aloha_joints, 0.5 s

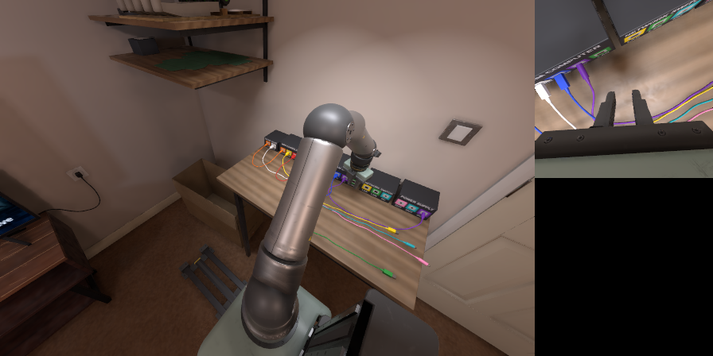R joints 76 38 -20 92 13 41 11, 20 -605 89, -7 -20 -98, -93 36 0, 24. Torso joints 529. Base. Camera -17 85 684, 44 -56 -70, -79 -61 0
[1.327, 0.662, -0.354, 1.608, 0.221, 0.709, 0.200, 0.22, 0.529, 0.000, 0.000, 0.000]

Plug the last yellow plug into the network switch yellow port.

[1.396, 0.670, -0.519, 1.649, 0.275, 0.761, 0.547, 0.22, 0.528, 0.000, 0.000, 0.000]
